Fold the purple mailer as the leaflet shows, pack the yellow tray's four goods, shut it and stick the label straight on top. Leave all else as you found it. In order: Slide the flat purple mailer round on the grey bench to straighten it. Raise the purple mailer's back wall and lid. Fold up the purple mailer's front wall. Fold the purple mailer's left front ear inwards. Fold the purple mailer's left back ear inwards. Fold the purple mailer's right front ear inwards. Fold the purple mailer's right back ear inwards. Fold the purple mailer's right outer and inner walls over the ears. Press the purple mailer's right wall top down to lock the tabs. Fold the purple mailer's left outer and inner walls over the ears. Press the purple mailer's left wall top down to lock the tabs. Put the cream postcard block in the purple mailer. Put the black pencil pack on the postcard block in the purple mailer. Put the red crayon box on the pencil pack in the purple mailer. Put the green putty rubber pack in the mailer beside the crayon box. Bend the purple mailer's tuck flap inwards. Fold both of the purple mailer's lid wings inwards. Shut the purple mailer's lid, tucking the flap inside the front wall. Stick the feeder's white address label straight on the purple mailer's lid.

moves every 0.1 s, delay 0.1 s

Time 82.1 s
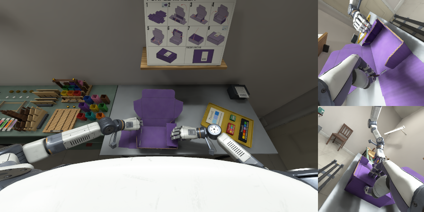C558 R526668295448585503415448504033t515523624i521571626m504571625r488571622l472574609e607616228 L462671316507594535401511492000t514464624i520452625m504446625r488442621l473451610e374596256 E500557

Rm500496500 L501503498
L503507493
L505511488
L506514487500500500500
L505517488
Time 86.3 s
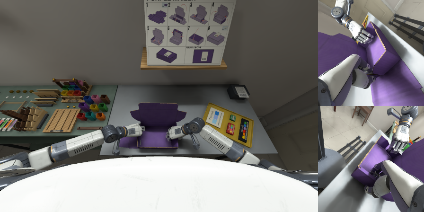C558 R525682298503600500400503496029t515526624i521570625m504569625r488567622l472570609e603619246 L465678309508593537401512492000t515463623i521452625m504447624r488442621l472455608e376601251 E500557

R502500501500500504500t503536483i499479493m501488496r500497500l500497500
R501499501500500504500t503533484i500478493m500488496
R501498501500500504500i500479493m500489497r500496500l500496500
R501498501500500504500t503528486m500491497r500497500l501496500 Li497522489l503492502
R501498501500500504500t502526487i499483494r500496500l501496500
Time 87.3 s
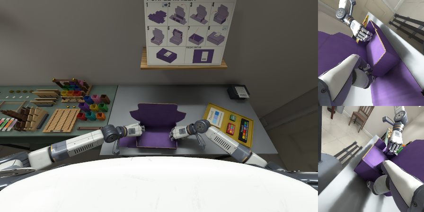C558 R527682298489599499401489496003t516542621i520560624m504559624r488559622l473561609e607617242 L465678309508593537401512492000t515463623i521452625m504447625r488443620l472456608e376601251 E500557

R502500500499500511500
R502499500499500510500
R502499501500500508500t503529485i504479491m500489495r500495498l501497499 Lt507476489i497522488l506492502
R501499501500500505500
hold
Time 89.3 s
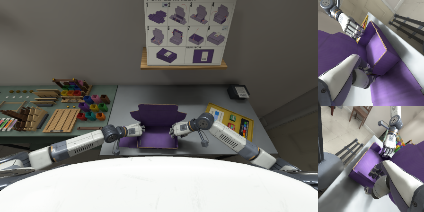C558 R529666298500600500400500499033t515523624i520571625m504571625r487571622l473573609e612612246 L465678309508593536401512492000t515463623i521452625m504447625r487442621l473455608e376601251 E500557

hold
Li497523487r501503499
hold
R500500500
hold
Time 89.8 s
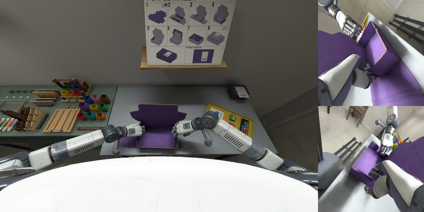C558 R532663299500600500400500502033t515523624i521571625m504571625r487571622l473573609e614610245 L465678309508593536401512492000t515463623i521452625m504447625r487442621l473455608e376601251 E500557

R501504500
R502512501500501500500
R502518501
R501520500500501500500
R502519500
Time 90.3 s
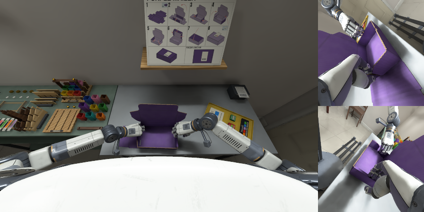C558 R532667300499600501400499503031t515523624i521569624m504568624r487571622l473573609e614610244 L465678309508593536401512492000t515463623i521452625m504447625r487442621l472455608e376601251 E500557

R504518500m499504503
R505512500
R505504499i500506503m499507505
R505496500i501507503m500508505
R503490500i501506502m500508504
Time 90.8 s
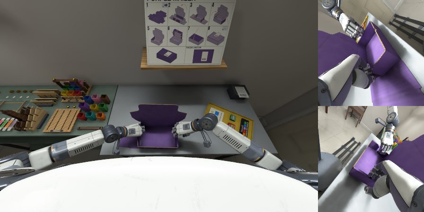C558 R532667299499600501400499504031t515523624i521570625m504568624r487571622l473573609e614610244 L465678309508593536401512492000t515463623i521452625m504447625r487442621l473455608e376601251 E500557

R501489500i500501500
R499493500i500498499m500499499
Rm500496498
hold
Ri500499500
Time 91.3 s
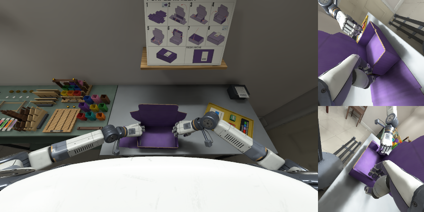C558 R533663299500600500400500504033t515523624i521571625m504572626r487571622l473573609e615609244 L465678309508593536401512492000t515463623i521452625m504447625r487442621l473455608e376601251 E500557

R499499501 Lt505482493i498518491m500505497r500503499l505492502
R494493502499502500500 L501502499t502494498i499506497m500502499r500501500l502497501
R488487502499505500500 Lt500501500i500499500m500499500r500499500l500499500
R485489501499511499500 L501501499t500503500i500497500m500497500r500497500l500497500
R486496499499516498500 L501499499t501504500i500495500m500495500r500495500l500495501
R487500497499519498500 L501494499t501517500i501479500m500487500r500487500l502476503
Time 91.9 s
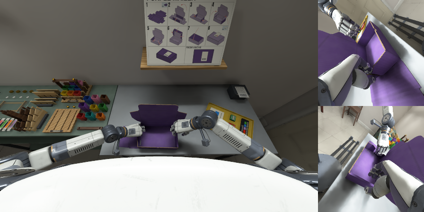C558 R529660299501600499401501511033t515523624i521571625m504571625r487571622l473573609e612611245 L465678309508593536401511492003t514465624i521450625m504445625r487440621l473456607e376601251 E500557

R488500496499519498500 L501487500t500512500i500480500m500485500l503470501
R488500496498519498500 L500475500t500507500r500489500l503472499
R488500496498519498500e479516483 L498466500499500500500r500494500l504483497
R488500497499518498500 L489467497495501497500i500499500m500499500l505484496
R488500497499518498500 L479473495490503494500l506488497
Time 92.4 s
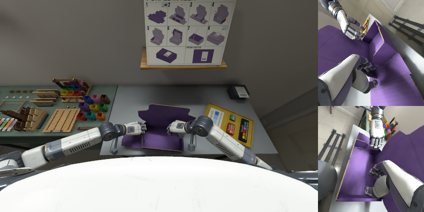C558 R522660298504600495410505544033t515523624i521571625m504571625r487571622l473573609e604618238 L465669308507594534401511492034t515477624i521429625m504429625r488420621l473426609e373597251 E500557

R489501498499517498500 L473483494488503493500r499504500l505490497
R489500498499516499500 L472491494488502493500r499506500l503493498e487475496
R490500498499515499500 L472497493488501491500r499507500l502495499e492489485
R490500497499516498500 L469500491488501488500r499508500l502497500e494496478
R489500496499517498500 L466504490491500485500r499508499l503498500e496499476
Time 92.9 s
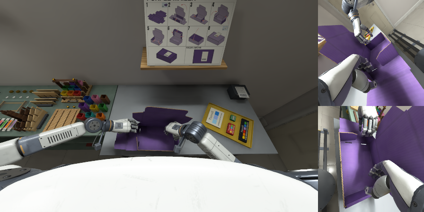C558 R517660296504600492428509569033t515523624i521571625m504571625r487571622l473573609e593625230 L453661304520597515403521493034t515477624i521429625m504429625r488418622l474418606e365582250 E500557

R487500496499518498500 L466509490495498483500r499508499l503499501
R487500497499519498500 L468513490498496482500r499507499l503499501
R488500497498519498500 L472516491501494482500l502499501
R488501497498519498500 L474518491503493483500l503500500e512526472
R488501496499518498500 L475520491504493483500l503501500e519535469
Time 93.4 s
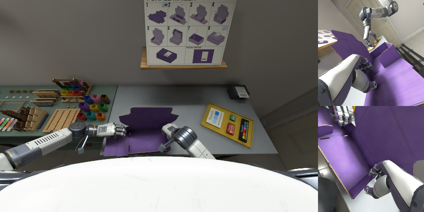C558 R511660294504599488454513588033t515523624i521571625m504571625r487571622l473573609e577631223 L438665299547588509414548486034t515477624i521429625m504429625r488425621l474421608e365585238 E500557

R486502492499517498500e479503496 L475520490504493483500r499502500l504503500e524538473
R484505484499514498500e492501502 L477518492503494485500t500498500i500501500m500501500l500504501e525535482
R483508479499510498500e500500501 L483514494502496489500t501491499i500504500m500503500r500501500l499503501e521527490
R486510477e500498493 L492508497501498494500t501485497i500508499m500504499r500502500l499502500
R490509481e499498489 Lt500503500i500499500m500499500r500501500
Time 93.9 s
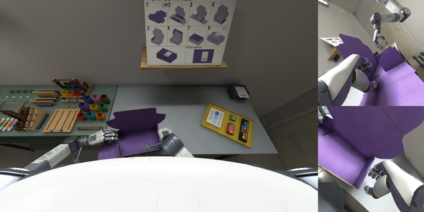C558 R503661288503599485481515597033t515523624i521571625m504571625r487571622l473573609e568632221 L426674295568571520432571481030t515475624i521430625m504430625r487428621l473426609e376602227 E500557

R494505489e500499492 Lt499508501
Re500500498 Lt499510502i500495501
R500500500
hold
hold
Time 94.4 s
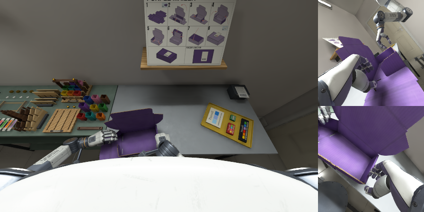C558 R500664283504599485482516597033t515523624i521571625m504571625r487571622l473573609e568632218 L426674295569569520433572480033t515477624i521429625m504429625r487429621l473426609e377603226 E500557

R490496498500499500500 L501494499e500499494
R478493495500497500500 L502487499e500498488
R465494492500494500500 L502484498e500497486
R459498491499492500500 L501483497e500497486
R455499490499491500500 L501480495e500495484
